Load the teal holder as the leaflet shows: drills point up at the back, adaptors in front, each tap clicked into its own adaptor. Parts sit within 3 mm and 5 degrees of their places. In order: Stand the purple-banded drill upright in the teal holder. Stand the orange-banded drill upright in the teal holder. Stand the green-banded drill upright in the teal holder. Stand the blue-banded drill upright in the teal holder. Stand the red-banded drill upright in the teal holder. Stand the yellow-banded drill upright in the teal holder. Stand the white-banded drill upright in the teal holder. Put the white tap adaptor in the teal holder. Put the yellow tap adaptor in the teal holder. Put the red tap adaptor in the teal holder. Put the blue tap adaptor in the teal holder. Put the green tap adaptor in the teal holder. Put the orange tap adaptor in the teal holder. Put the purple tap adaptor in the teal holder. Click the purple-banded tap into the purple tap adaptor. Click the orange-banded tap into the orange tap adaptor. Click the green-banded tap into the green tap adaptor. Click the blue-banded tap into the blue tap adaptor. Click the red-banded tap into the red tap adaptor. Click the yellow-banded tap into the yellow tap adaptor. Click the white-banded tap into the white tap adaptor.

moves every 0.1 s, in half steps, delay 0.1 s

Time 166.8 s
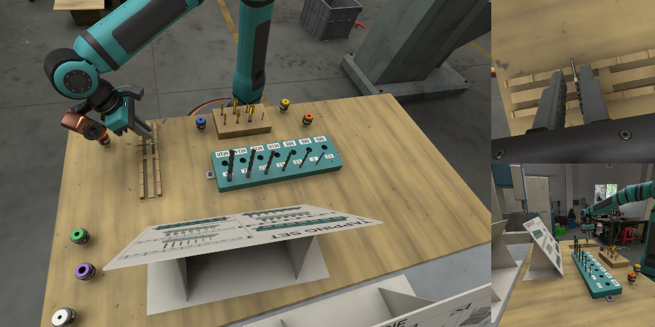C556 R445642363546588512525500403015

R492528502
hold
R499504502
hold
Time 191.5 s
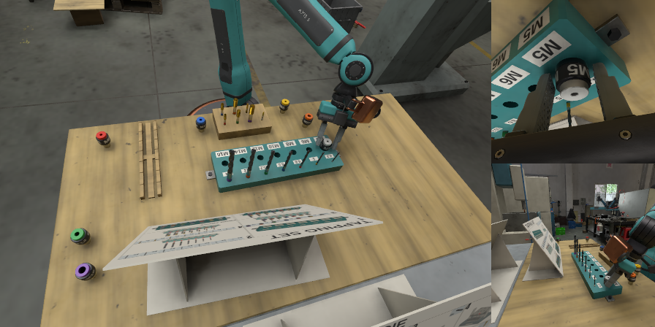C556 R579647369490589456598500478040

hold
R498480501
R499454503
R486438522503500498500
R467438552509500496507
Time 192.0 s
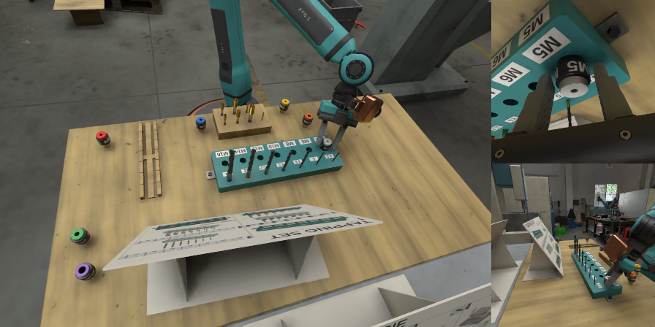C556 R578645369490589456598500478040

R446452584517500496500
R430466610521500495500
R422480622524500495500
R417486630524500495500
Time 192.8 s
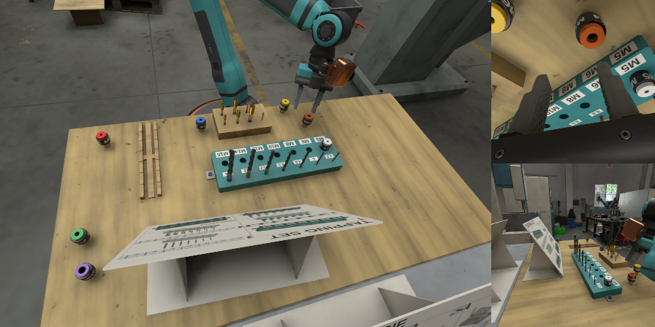C556 R560635398494596473598500478047

R444522587520500496500
R465536554
R486536524
R496526510
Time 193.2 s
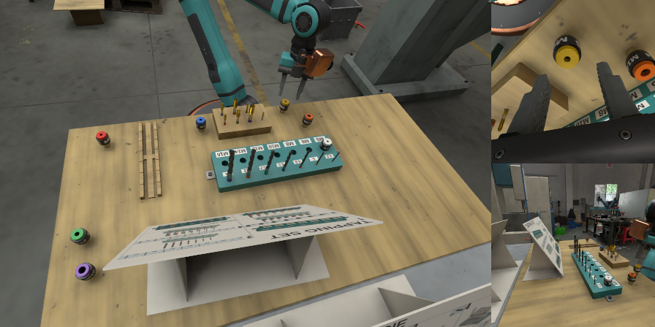C556 R551637412497598483598499478047

hold
hold
hold
hold
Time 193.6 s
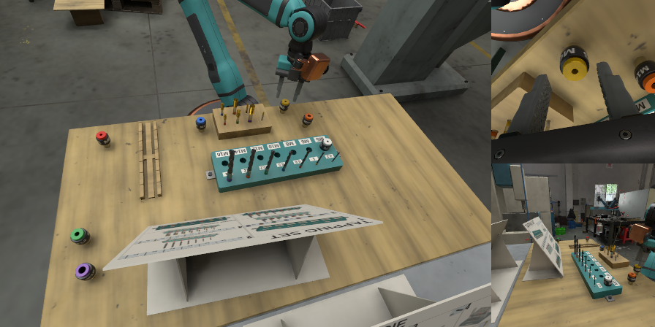C556 R549641414497599485598500478047

hold
hold
R503500499
hold
hold
R503500499
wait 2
R500518496
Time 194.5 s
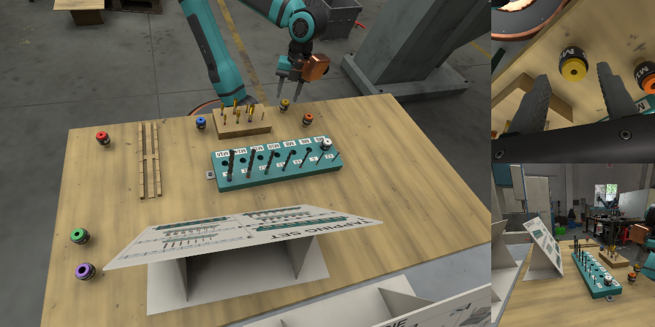C556 R550641414497599485598500478047

R501536494
R501548494
R502548497
R501534498
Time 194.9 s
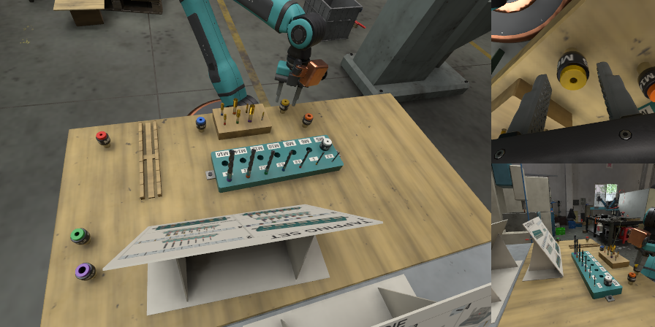C556 R550646413497599485598500478047

hold
hold
R501502498500500500460
R501500498500500500460
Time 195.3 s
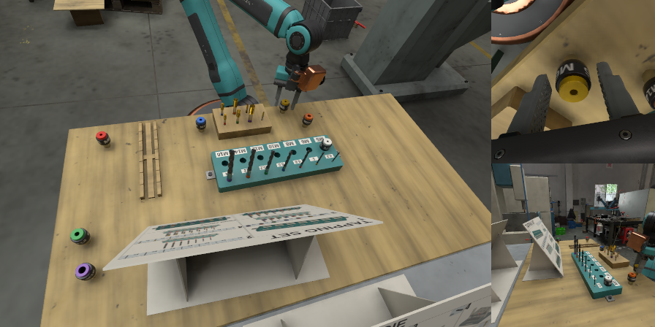C556 R550649413497599485598500478047

R501500498500500500460
R502500501500500500490
R502500501500500500490
R502500501500500500490
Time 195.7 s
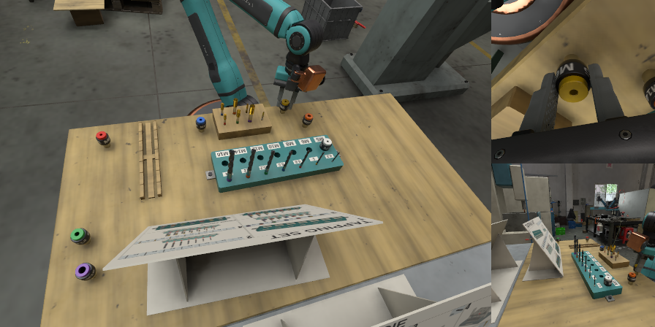C556 R550649413497599485598500478031

hold
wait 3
R500480500
R503462495
R510448469
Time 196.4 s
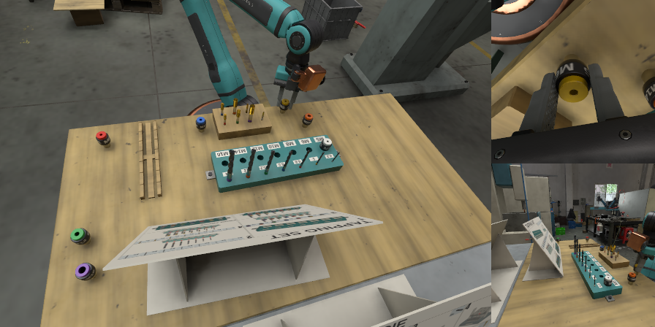C556 R550649413497599485598500478031

R522448439
R533454406
R542462384
R546468370
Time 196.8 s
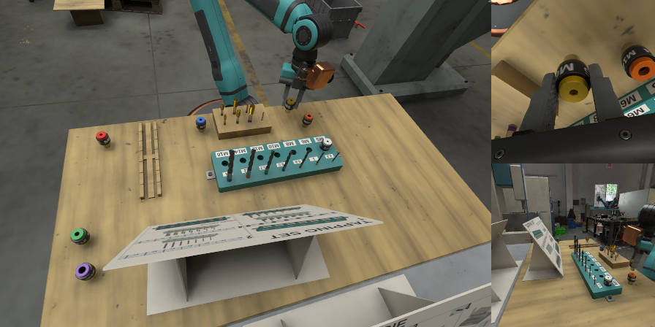C556 R552642406497599485598499478031

R547472364
R547474364
R546478364
R542486371
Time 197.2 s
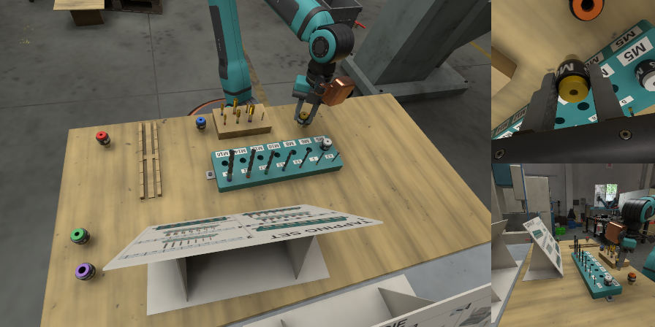C556 R560637383497599486598500478031

R539498385
R527516422
R516530456
R506526485
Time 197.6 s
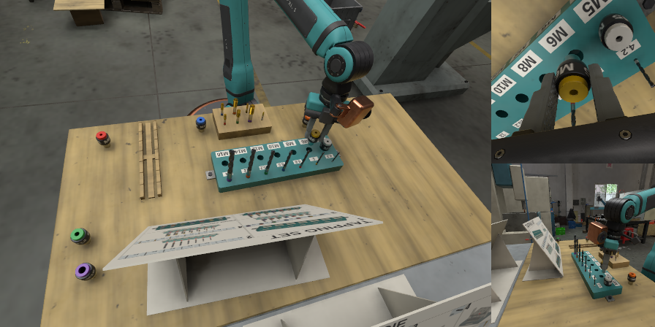C556 R566637367497599486598500478031

R502516496
hold
hold
hold
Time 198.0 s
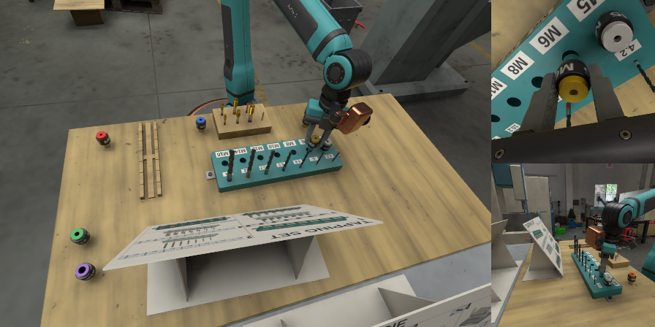C556 R566640366497599485598500478031

hold
hold
hold
R496496503
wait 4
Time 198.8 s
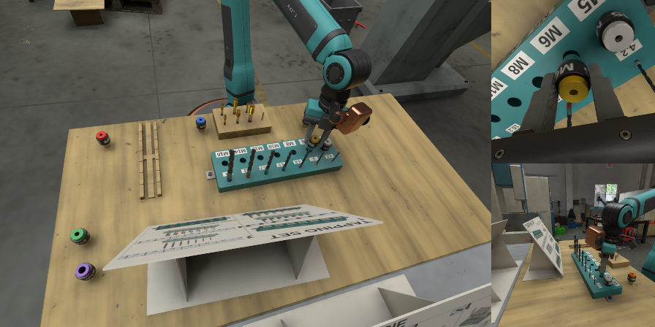C556 R566640366497599485598500478031

R499498502
R498500504
R498504504
R499508502
R499510502
R499512502
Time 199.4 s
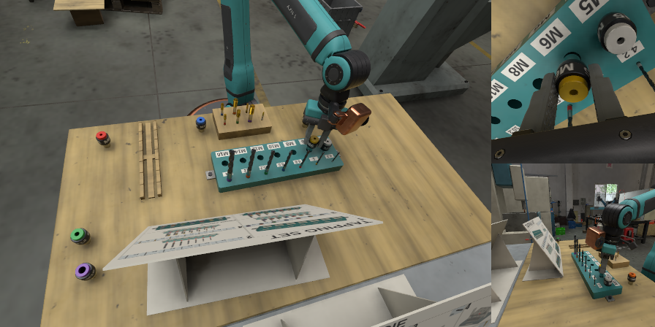C556 R566642366497599485598500478031

R499512502
R499514502
R499514502
R499514502
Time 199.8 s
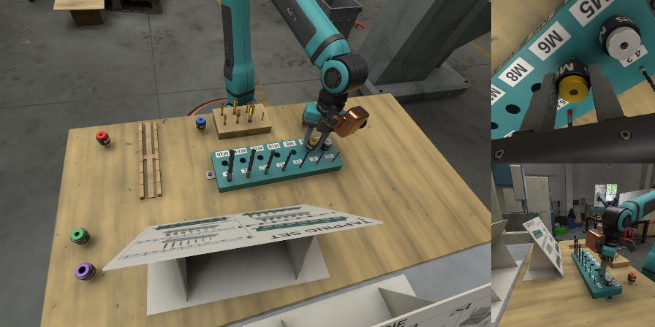C556 R566644366497599485598500478031

R499512502
R499512502
R499512502
hold
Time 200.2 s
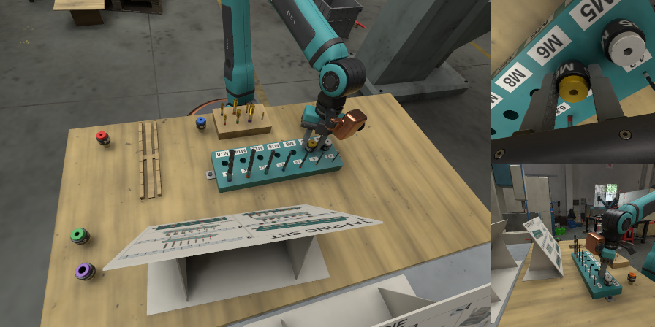C556 R566646366497599485598500478031

hold
hold
R501498503500500500510
R499500502500500500508
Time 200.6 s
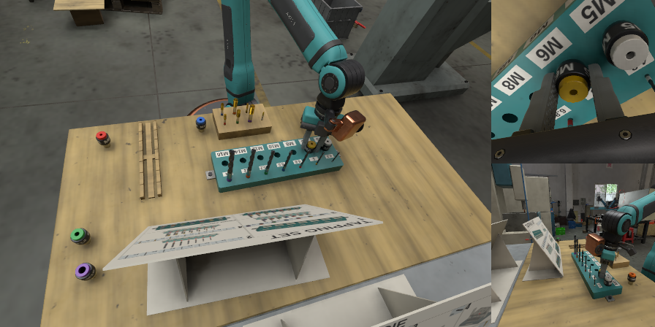C556 R566647366497599485598500478031

hold
hold
R499498502
R499482502
R499456502
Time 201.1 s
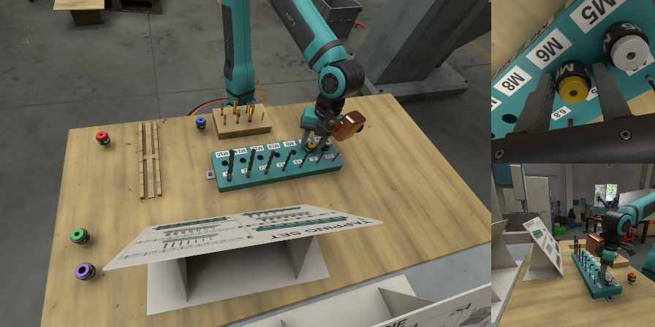C556 R566648366497599485598500478039

R479442500
R445444500500500500507
R407456499
R376472498
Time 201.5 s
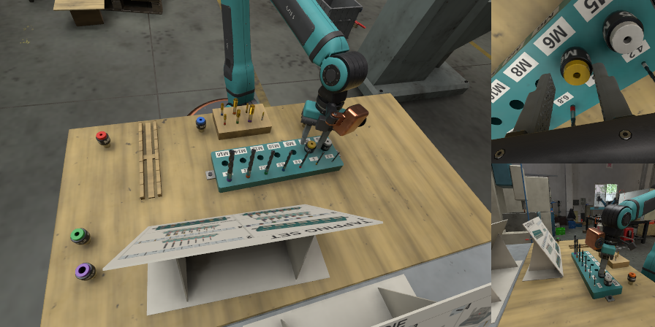C556 R563641366497599485598500478041

R359482500
R352488499
R350492499
R350492499
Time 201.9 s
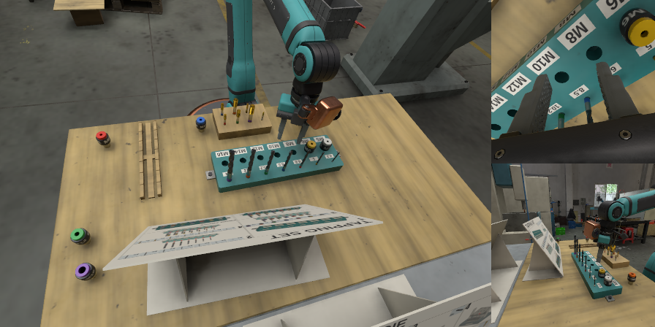C556 R547638365498599485598499478046

R349494500
R347494499
R347494498
R347496498
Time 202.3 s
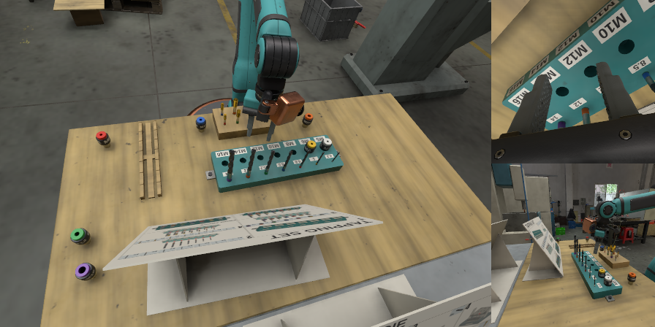C556 R524636365498599485598499478046

R347496497
R346496499
R346496499
R346496498
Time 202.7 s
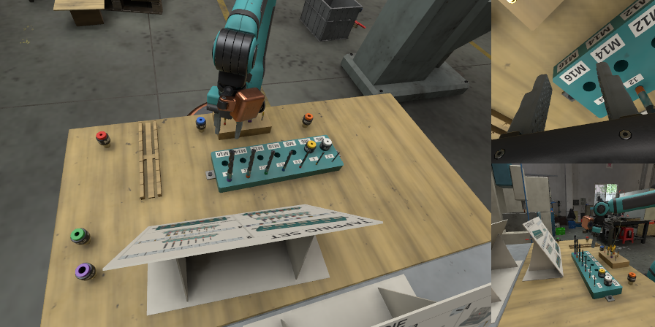C556 R498636364498599485598499478046

R348496499
R348496498
R347496500
R348498498
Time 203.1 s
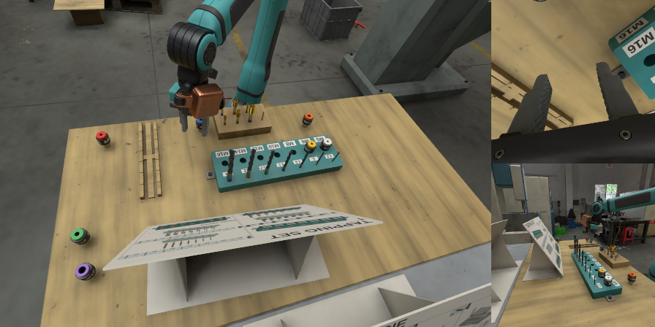C556 R475635364498599485598499478046

R348498499
R349498500
R352498499
R354498500
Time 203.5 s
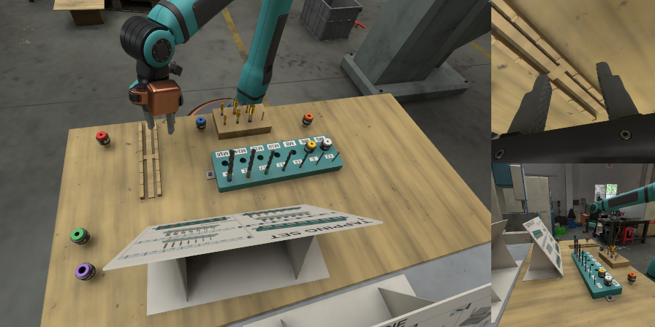C556 R453635363498599485598499478046

R355498499
R358500498
R362504499
R371510500
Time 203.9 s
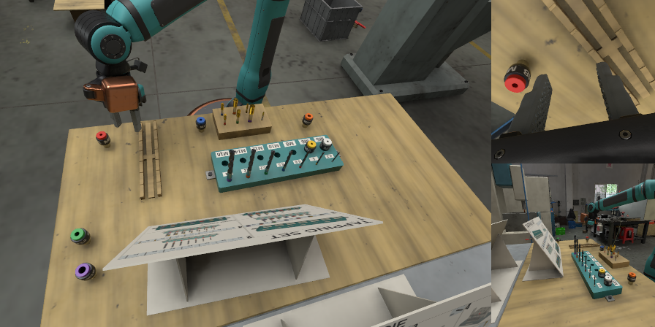C556 R431635363498599485598499478046

R399520499
R437534501
R469534501
hold
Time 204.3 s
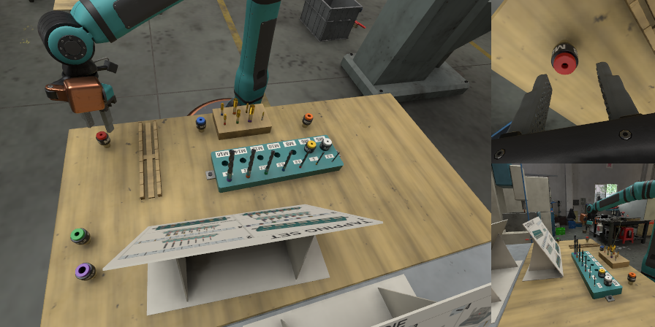C556 R414637362497599485598499478046

R496512503
R499502502499500502500
hold
R501498503
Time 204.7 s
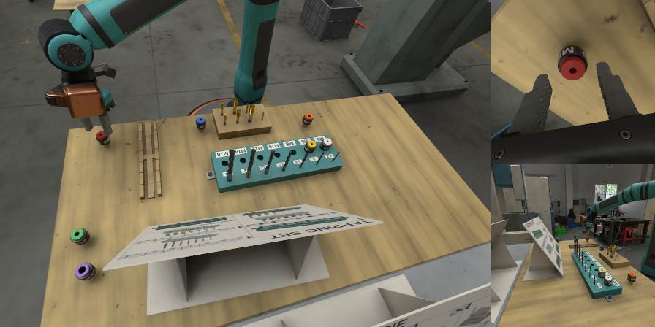C556 R413641362497599485598500478046

hold
R499510502
R500528500
R499542497
R501548498
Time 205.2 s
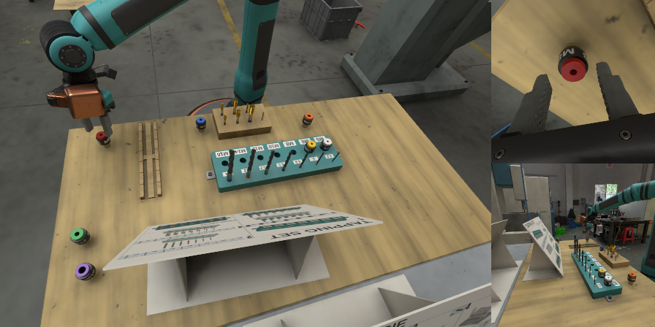C556 R412642362496599485598500478046

R502538501
R501524503
R501510503
R501502503500500500460
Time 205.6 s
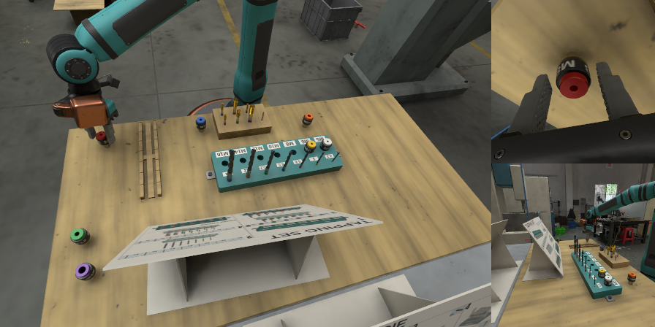C556 R412649362496599485598500478046

R501500503500500500460
R501498503500500500460
R499498502500500500469
hold
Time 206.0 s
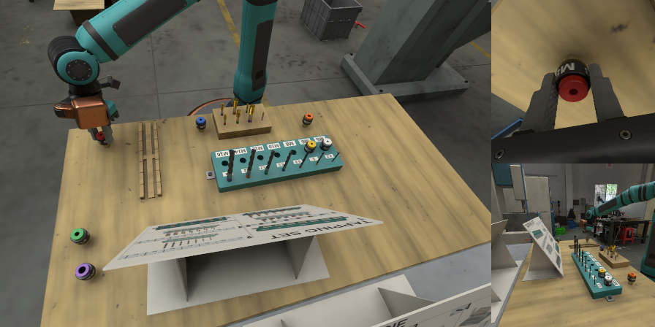C556 R412649362497599485598500478031

hold
R501478503
R506458501
R530440503
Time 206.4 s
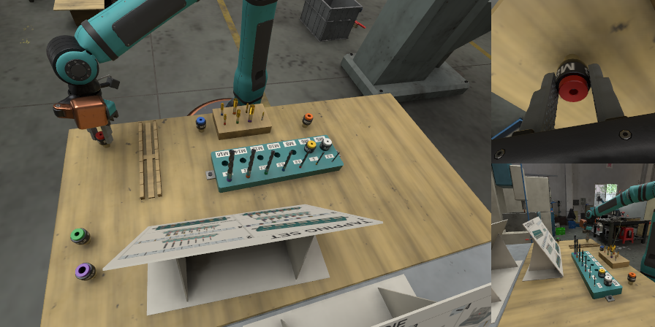C556 R412648362497599485598500478031

R562434504
R596438504
R622450504
R639464503
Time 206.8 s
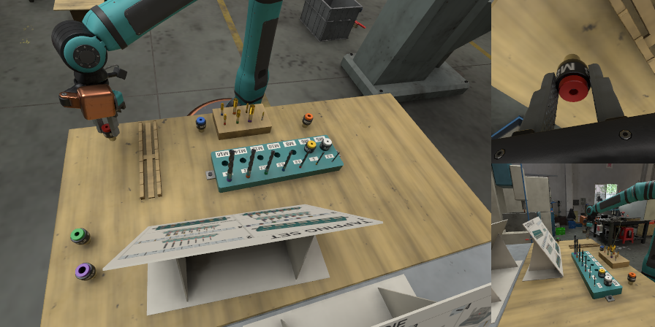C556 R422639362496599485598500478031

R647474504
R649482502
R649486502
R651488503
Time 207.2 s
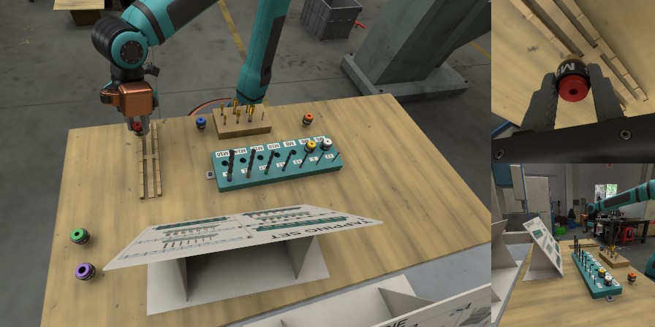C556 R444636362496599485598501478031

R650490504
R652492504
R650494504
R650494504
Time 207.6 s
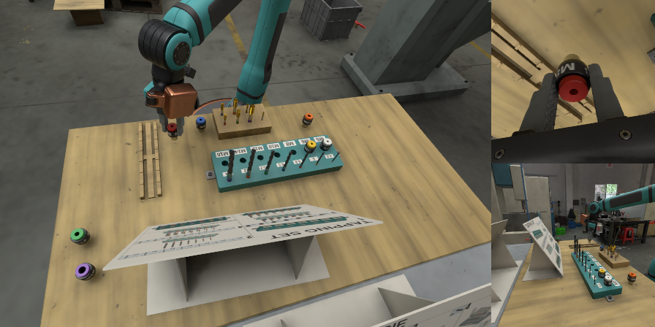C556 R464635362496599485598501478031

R650496503
R650494503
R651496502
R650496503
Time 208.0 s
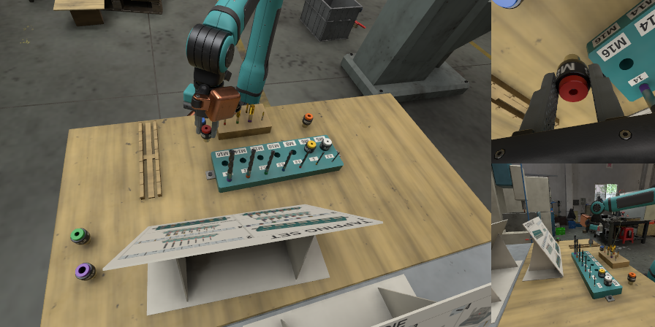C556 R489634362495599485598501478031

R650496503
R648498502
R648498503
R647500502
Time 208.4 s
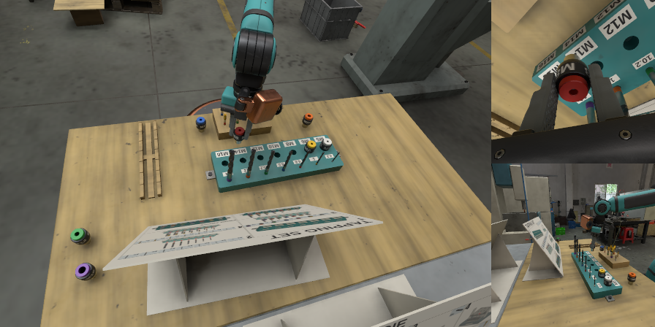C556 R512634362495599485598501478031

R645500502
R643500501
R640502500
R632506501
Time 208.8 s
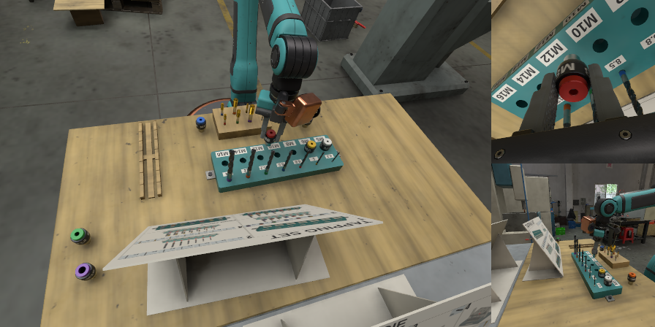C556 R534634362495599485598501478031

R621512502
R587524502
R551536502
R521532502
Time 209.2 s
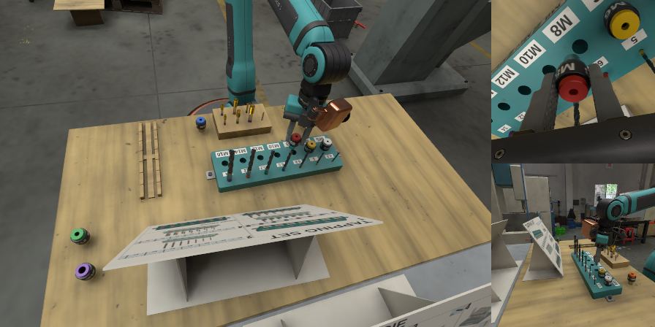C556 R550636362496599485598501478031

hold
hold
hold
R500498500
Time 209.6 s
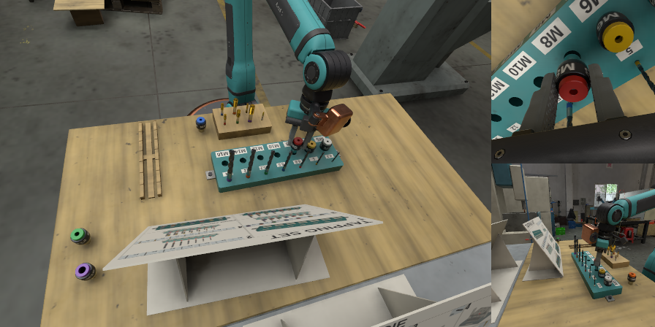C556 R553640362497599485598500478031

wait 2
R499498502
R499502502
R499506502
R500510500
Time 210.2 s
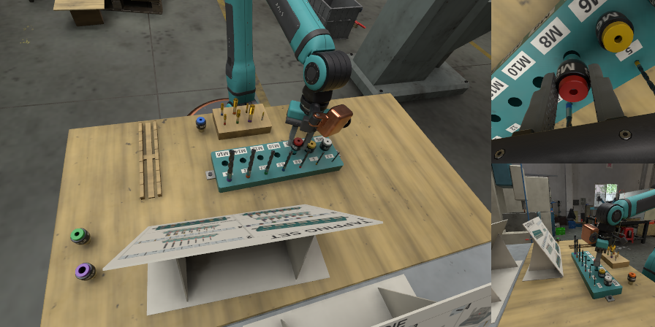C556 R553640362497599485598500478031

R499510502
R499512502
R499512502
R499514502
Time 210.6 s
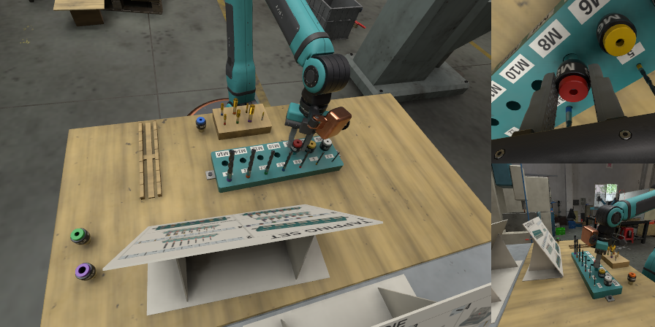C556 R553642362496599485598500478031

R499514502
R499514502
R499514502
R499512502
